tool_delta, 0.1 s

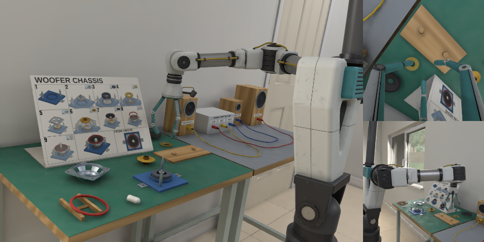R -9 367 1304, 0 100 0, -53 0 -85, 68, tips 0 -41 200, 35 20 200, -35 20 199. Base. Camera 435, 3 23 97, 99 -12 0

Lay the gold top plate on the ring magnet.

R479465514501499500500i500500500m500500501 B500500500
